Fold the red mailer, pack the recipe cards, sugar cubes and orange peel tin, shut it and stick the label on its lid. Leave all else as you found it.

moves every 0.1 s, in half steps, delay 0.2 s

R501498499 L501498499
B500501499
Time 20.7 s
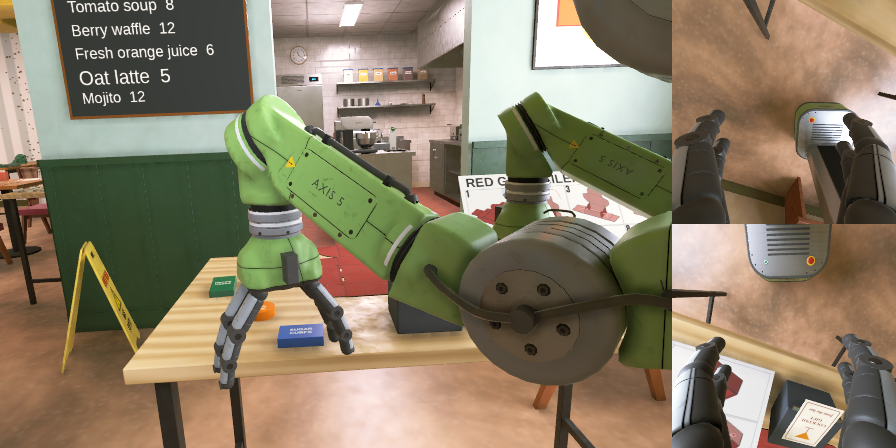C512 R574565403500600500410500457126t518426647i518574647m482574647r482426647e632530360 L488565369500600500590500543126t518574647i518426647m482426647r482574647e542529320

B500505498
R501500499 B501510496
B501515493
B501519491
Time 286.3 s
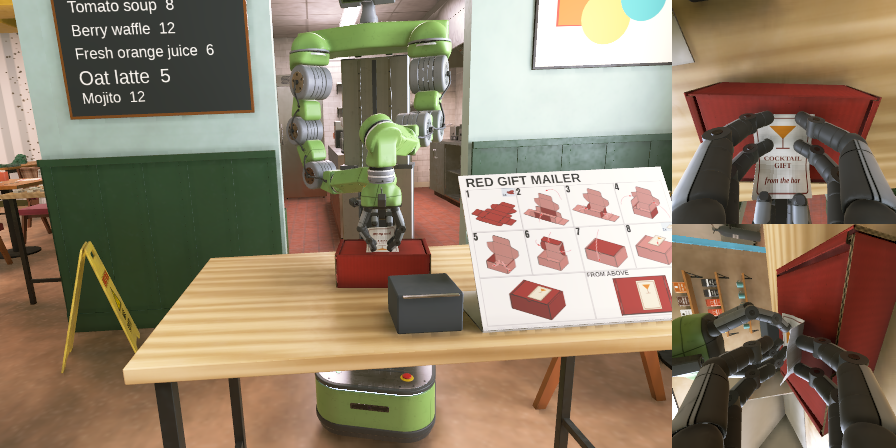C512 R533562514490540409504591540025t518481646i518522646m482519646r482482646e491539631 L531567497500600505401500511023t519519646i518481646m482480647r482520646e562503564

R500496498i500502501
R500496498
R500494498i500498500
R500496502i500496499 Lt500502501
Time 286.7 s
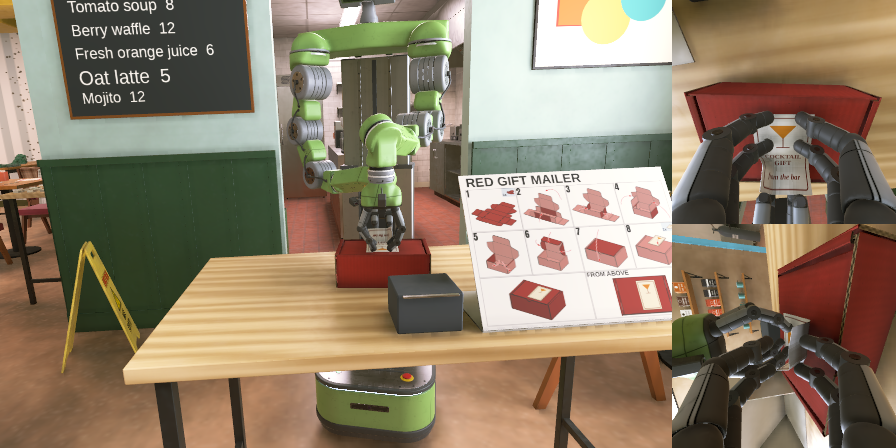C512 R533562514490541409504591540029t518481646i518526648m482519647r482482646e492539631 L531567497500600505401500511023t519519647i518481646m482480647r482520646e562503564

R501496504i500494499m500499500 Li500495502
R502498508i500492498
R502498510i500490498 Lt500503501
R501500514i500493498
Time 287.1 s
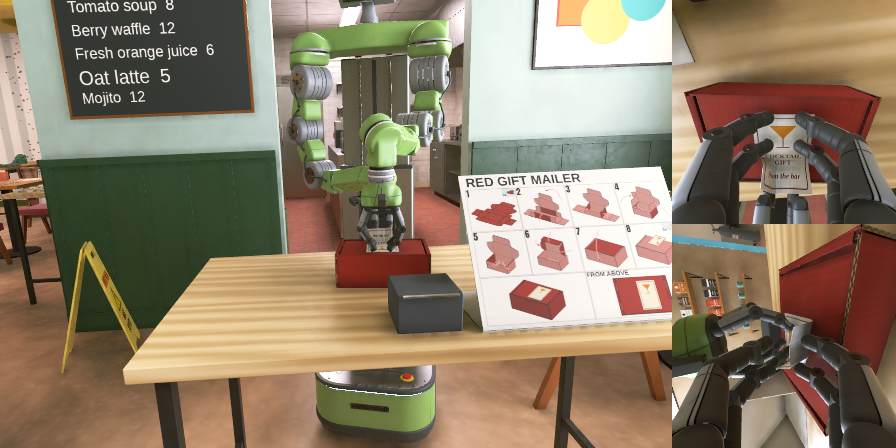C512 R533561514490541409504591540030t518481646i518527648m482519647r482482646e492539631 L531567497500600505401500511023t519519647i518481646m482480647r482520646e562503564

R502500516i500498499
R503500520 Li500494502
R502500528i500501500 Li500494503
R504498542
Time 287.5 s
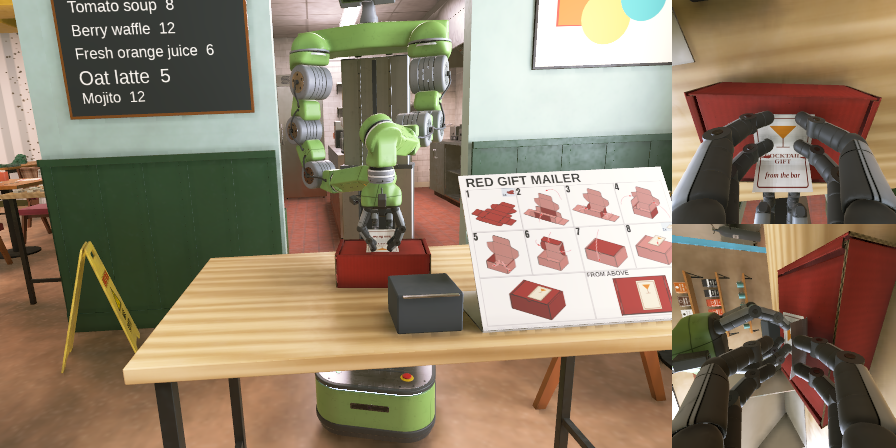C512 R534561517490540409504591540021t518481646i518518646m482519646r482482646e490539632 L531567497500600505401500511023t519520647i518481646m482480647r482520646e562503564

R506494554
R510490570 Li500493503
R509486574
R505490548
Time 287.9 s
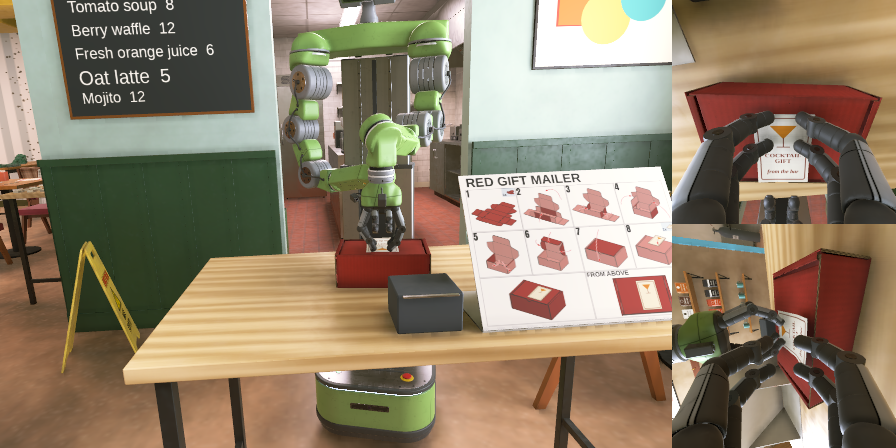C512 R535560526490540409504591540022t518481646i518519646m482519646r482482646e486539637 L531567497500600505401500511023t519520647i518481646m482480647r482520646e562503564

Li500492502
hold
hold
Li500492503
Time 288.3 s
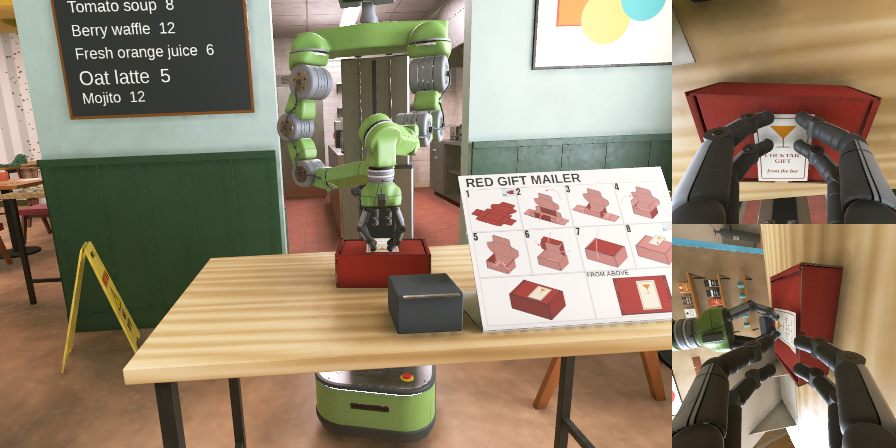C512 R536558536490540409504592540022t518481646i518519646m482519646r482482646e482538640 L531567497501600505401500511023t519520647i518481646m482480647r482520646e562503564

Lt499504501
hold
R502502500 Li500491503
hold
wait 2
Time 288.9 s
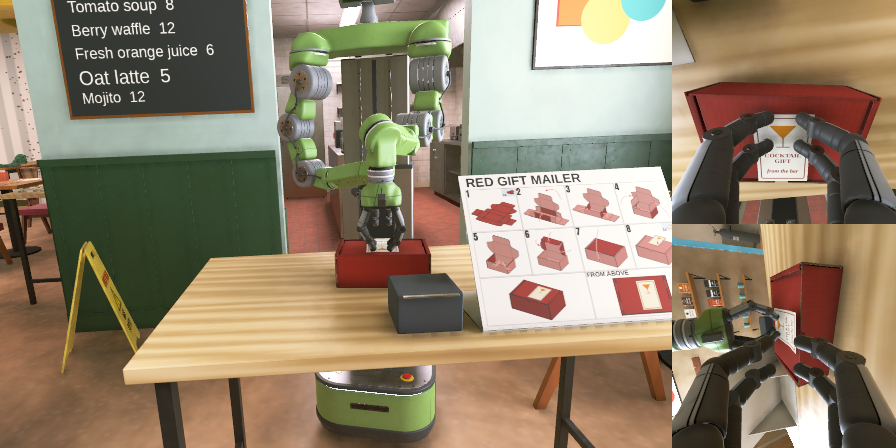C512 R536559536490540409504591540022t518481646i518519646m482519646r482482646e482538640 L531567497500600505401500511023t518520646i518481646m482480647r482520646e562503564

R458476504520500497500 L501496506502500500500t500503501
R417454505540500495500 L501482512500500500500i500490503e503506512
R401456498548500495500e509480512 L501482533494502501500t501500500e511516537
R400468486548500495500 L505492550492502502500t501498499i500504498e517522556
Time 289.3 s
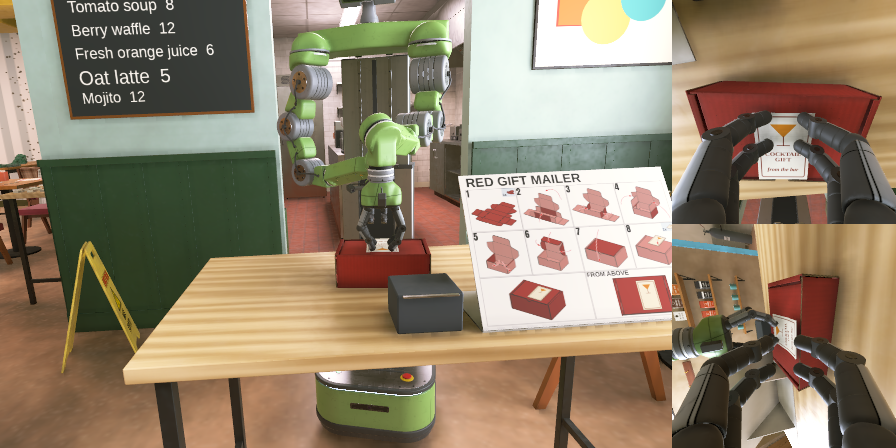C512 R530556536490550414506587549022t518481646i518519646m482519646r482482646e481537642 L532567498501600505401500510031t518523647i518475648m482480647r482520646e562503565

R400478474548500495500e541490454 L507514539496500501500i500507498
R400482466548502495500 L504528516t500498500i500507498
R401490461547500497500 L501528504i500504499
R407488462543500498500 L500508498
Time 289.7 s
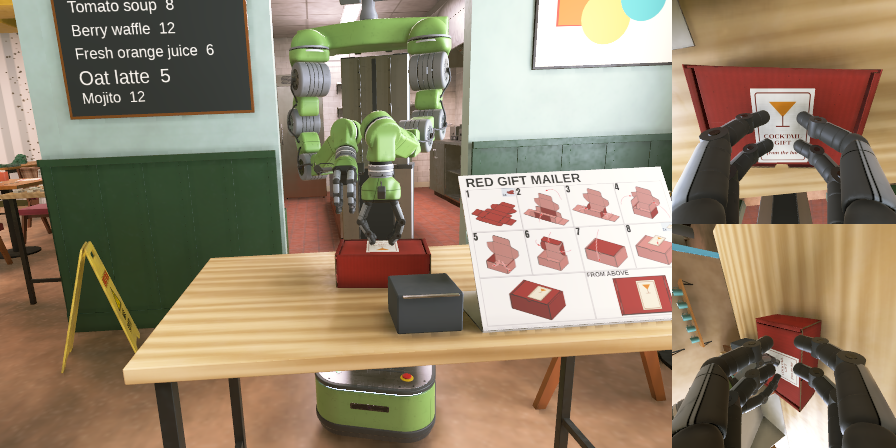C512 R510550534493574433509567574022t518481646i518519646m482518646r482482646e485532640 L532566505500600501401499511029t519521647i518476648m482480647r482520646e565508574

R442494479526500498500 L500494502
Rt500497500i500503500m500504500r500496500 L499480506i500501500
R501498504502502501500t500491500i500509500m500510500r500490500 L503478522i500501500
Rt500486500i500514500m500515500r500485500 L504490536
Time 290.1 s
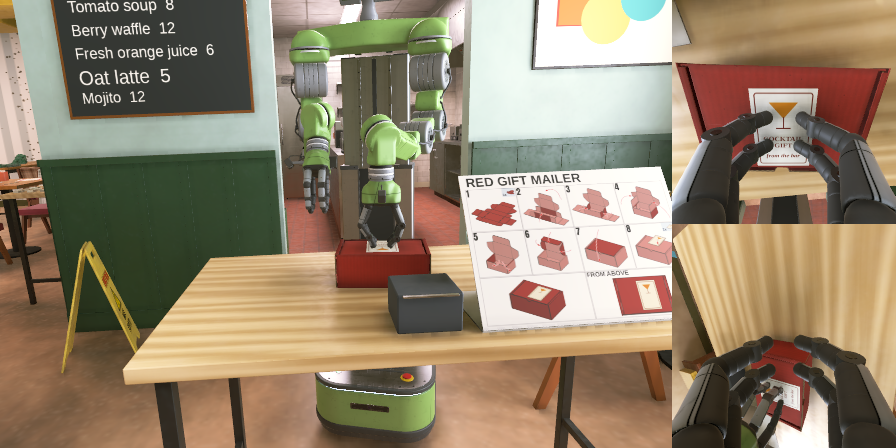C512 R492549527496590458510543590022t518481646i518519646m482519646r482482646e489528622 L532567505500600502401500511025t518520647i518480647m482480647r482520646e565509574

Rt500485500i500516500m500516500r500484500 L504512528
Rm500511500 L503530512
Ri500506500 L500524502
L500508500
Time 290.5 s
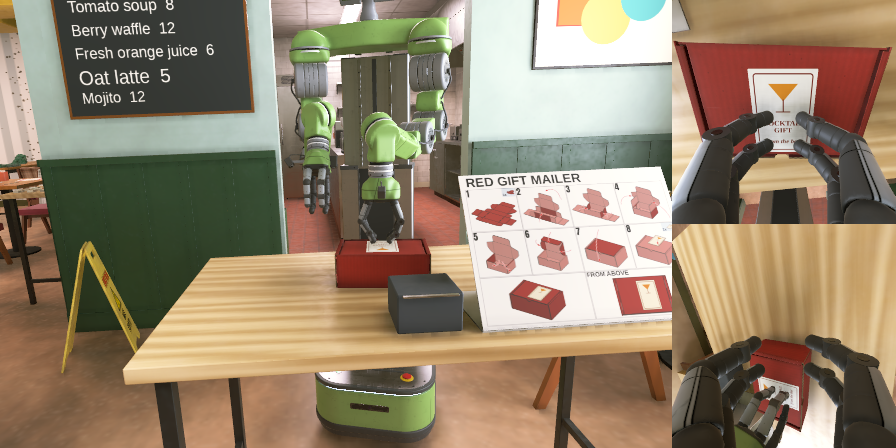C512 R492549528495591458510542590052t518466646i518534646m482534647r482466646e489527622 L533567510500600501401500511024t519520647i518480646m482480647r482520646e566509578

L502494501
L503478505t500501500i500499501
L503478520
R501498504 L504492536
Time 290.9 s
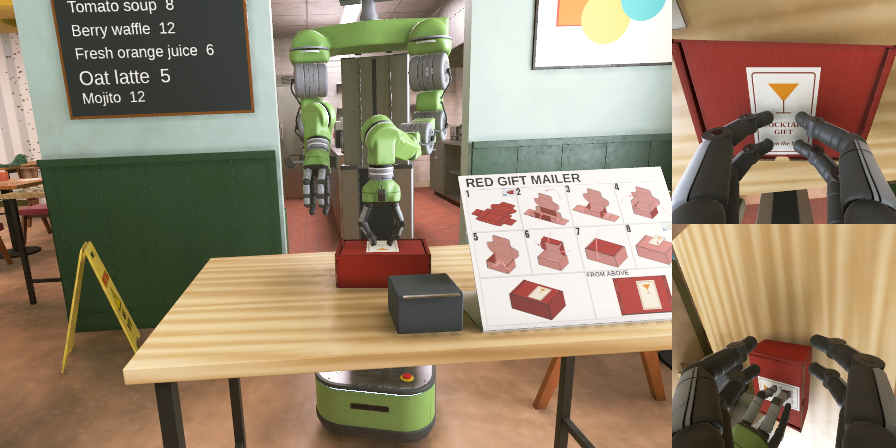C512 R492549527495591458510542590058t518463646i518537646m482537647r482463646e489527622 L533567510500600501401500511024t518520647i518480646m482480647r482520646e566510579

L503514530
L501530514
L501524504
hold
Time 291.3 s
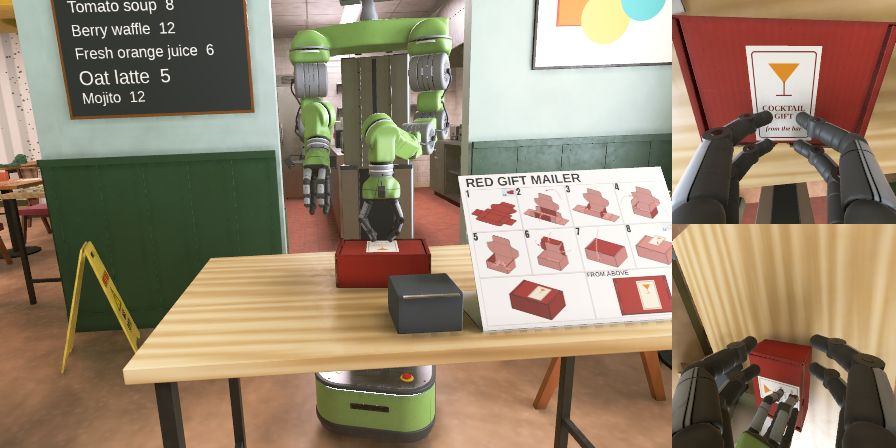C512 R492549528495591458510542590058t518463646i518537646m482537647r482463646e489527622 L533568515500600501401500511025t518520647i518479647m482480647r482520646e568510583

L500506500502500500500
L500502500
hold
L500502502
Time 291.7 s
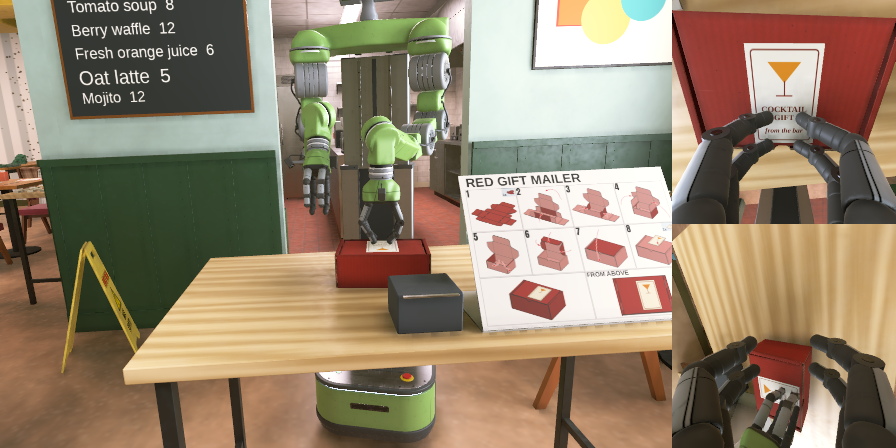C512 R492549527495591458510542590058t518463646i518537646m482537647r482463646e489527622 L533568515500600501401500511024t518520646i518480646m482480647r482520646e568511583

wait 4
R500498502
hold
Lt501500501
hold
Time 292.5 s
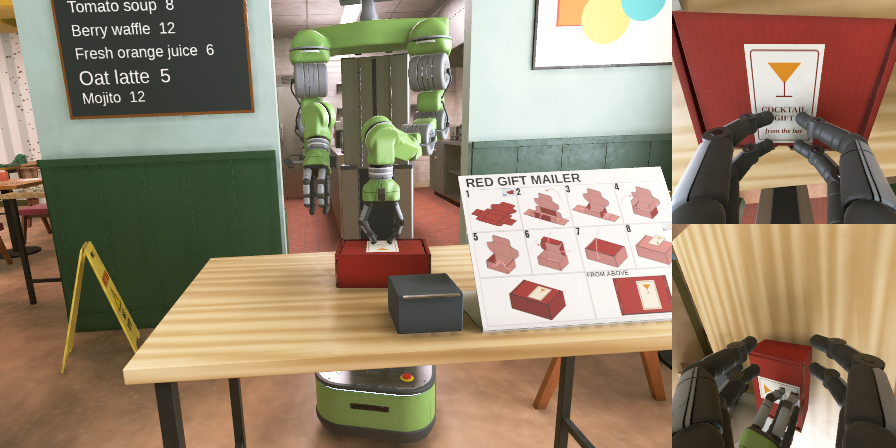C512 R492549527495591458510542590058t518463646i518537646m482537647r482463646e489527622 L533568515500600501401500511023t519520647i518480646m482480647r482520646e568511583

Li500498501
L500502502
L500496502
L502484501t500503500i500496501m500498500r500502500
L512462499t499508499i500491500m500492500r500508500
L523446501t499513499i500488499m500487500r500513500
L540446503t500515500i500486499m500485500r500516500
L556456501t500510500r500511500
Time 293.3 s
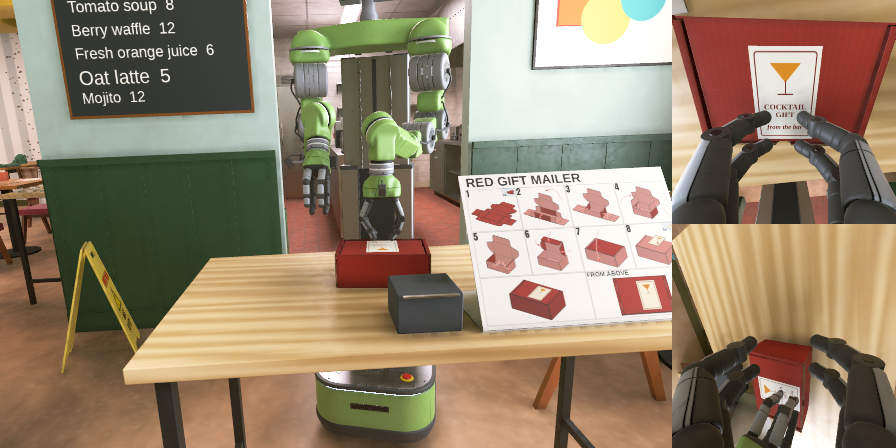C512 R492549527495591458510542590058t518463646i518537646m482537647r482463646e489527622 L534564515500600501401500511031t519523647i518476647m482478647r482522646e568509583

L562466500
L564470502e520498506
Re498500500 L564472502e519508504
L564474502
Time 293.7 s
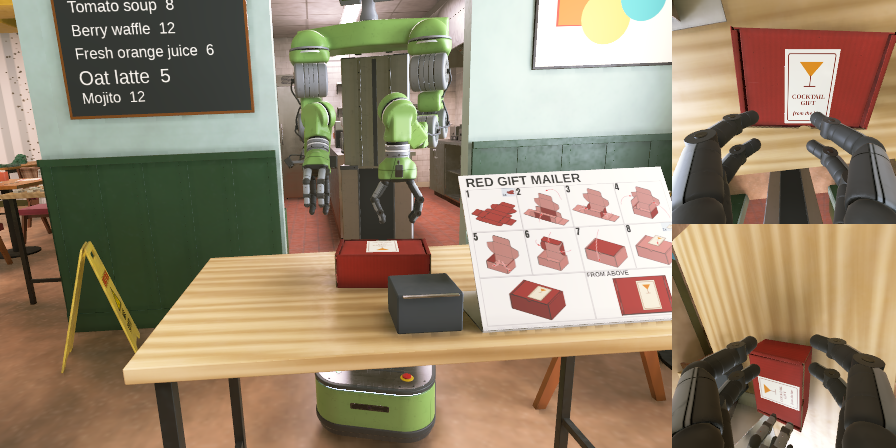C512 R492549527495591458510542590058t518463646i518537646m482537647r482463646e489527622 L545554515500600501401499511058t519537647i518463646m482464647r482536646e573505585

L564472502e519496502
L566472501e516498500
L564472500
L558476501
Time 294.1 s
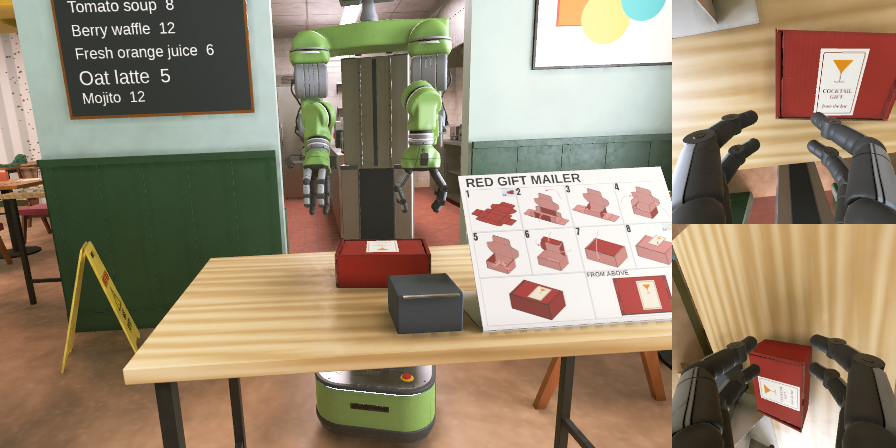C512 R492549527495591458510542590058t518463646i518537646m482537647r482463646e489527622 L559548515499600501401499511059t518537647i518463646m482463647r482537646e577505587

L535486502
hold
R499498502 L500498502
hold
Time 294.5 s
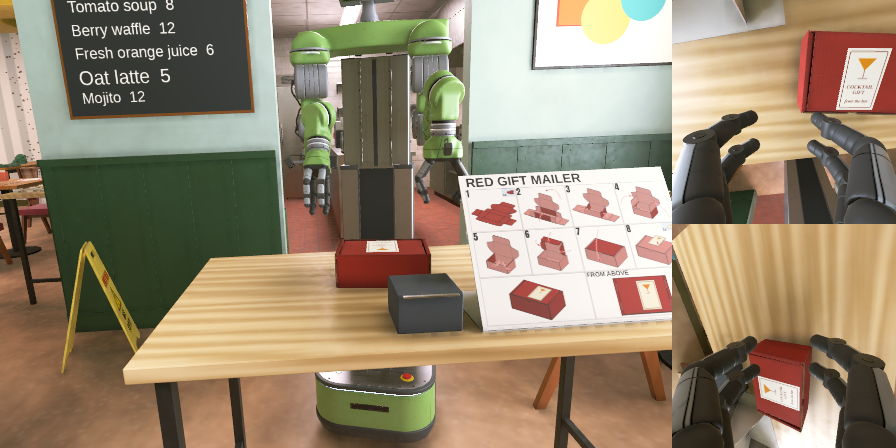C512 R492549527495591458510542590058t518463646i518537646m482537647r482463646e489527622 L571544515499600502401499511059t518537647i518463646m482463647r482537646e580503587

hold
hold
hold
hold
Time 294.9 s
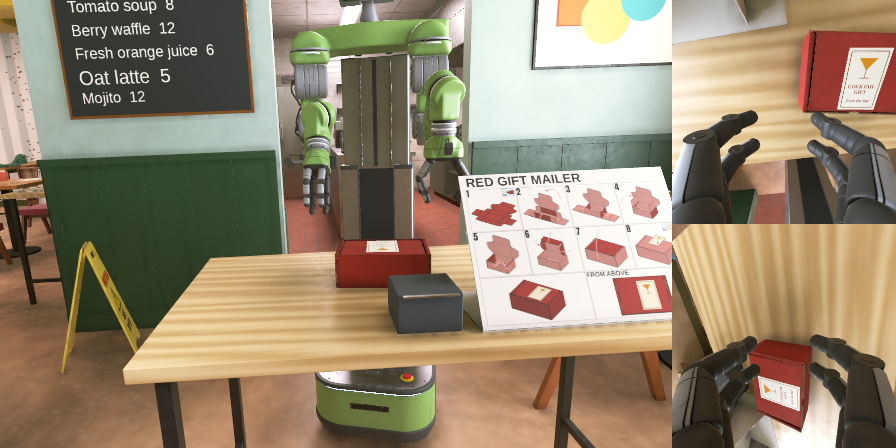C512 R492549527495591458510542590058t518463646i518537646m482537647r482463646e489527622 L571544515500600502401500511059t518537647i518463646m482463647r482537646e580503587

hold
hold
hold
hold
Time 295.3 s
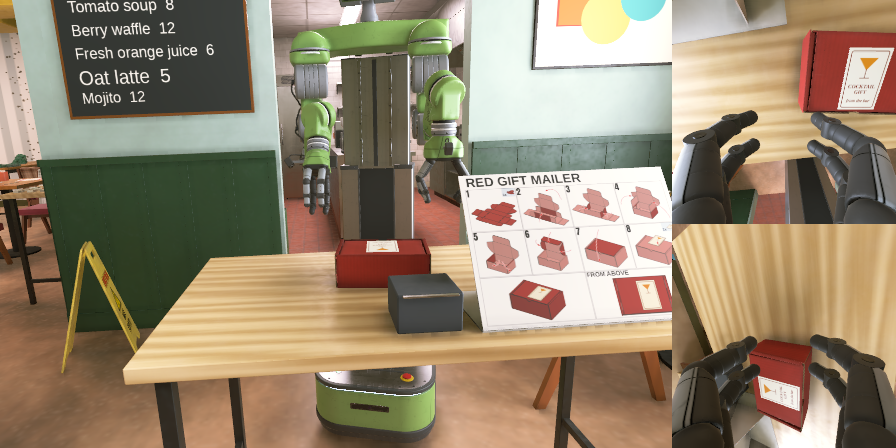C512 R492549527495591458510542590058t518463646i518537646m482537647r482463646e489527622 L571544515500600502401500511059t518537647i518463646m482463647r482537646e580503587

hold
hold
hold
hold
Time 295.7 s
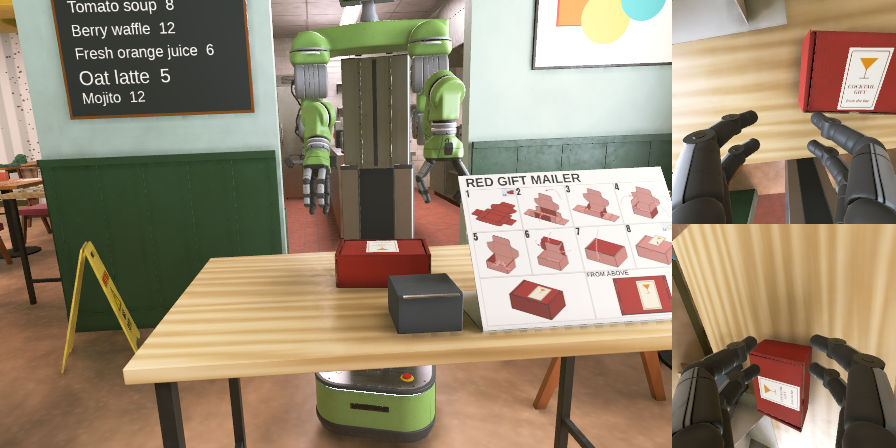C512 R492549527495591458510542590058t518463646i518537646m482537647r482463646e489527622 L571544515500600502401500511059t518537647i518463646m482463647r482537646e580503587

done
